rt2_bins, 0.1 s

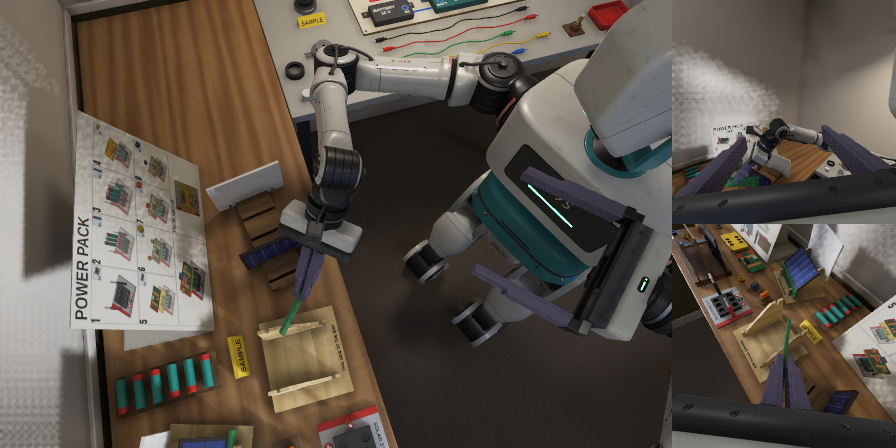R 571 -156 163, 50 27 -82, 48 -88 0, 5. L 339 -9 437, 37 -93 -2, -90 -37 23, 128. Base. Camera 630 16 895, -24 -31 -92, -80 59 1

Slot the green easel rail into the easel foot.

0 131 146 119 127 128 155 255 128 128 128 128 128 128 0 128 128 128
